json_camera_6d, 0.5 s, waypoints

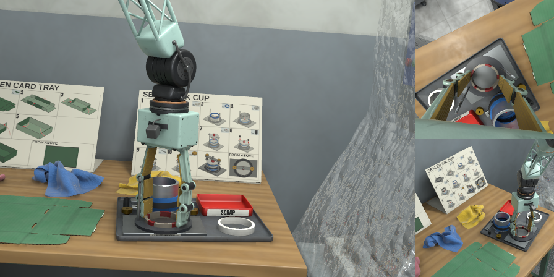R -103 172 1258, -6 98 18, -86 -15 50, 89. Camera 451, 7 -98 -18
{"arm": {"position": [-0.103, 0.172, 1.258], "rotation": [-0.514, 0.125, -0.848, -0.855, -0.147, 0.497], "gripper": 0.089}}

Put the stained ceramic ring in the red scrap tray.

{"arm": {"position": [-0.097, 0.094, 1.243], "rotation": [-0.507, 0.127, -0.853, -0.859, -0.152, 0.488], "gripper": 0.080}}
